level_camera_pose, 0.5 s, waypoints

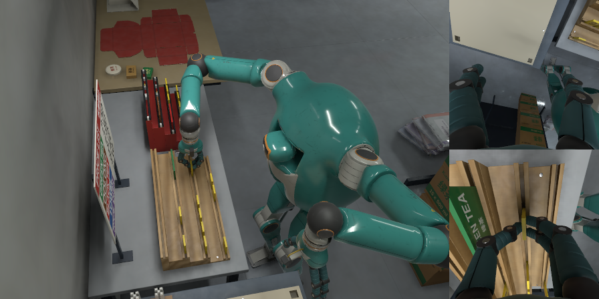R -84 1211 968, 0 100 1, 98 0 18, 1, tips 0 -9 145, 12 9 146, -12 8 147. L 229 928 419, 0 100 0, -43 0 91, 126, tips 0 75 145, 12 -74 147, -12 -74 147. Base. Camera 2083, 3 76 65, 100 -4 0
R479803492500600501598500518001t500500500i500500500m500500500 L557732355500600500457500591126t500500500i500500500m500500500 B500500500

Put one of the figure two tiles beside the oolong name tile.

R475787500500600501598500518000t500517491i500488495m500487494
